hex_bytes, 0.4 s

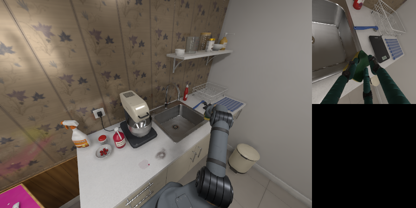R 515 633 805, 30 66 69, 26 -75 61, 38. Base. Camera 1666, 0 54 84, 100 0 0

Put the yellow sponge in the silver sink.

8B37E07EE800800800B6E8007FC800
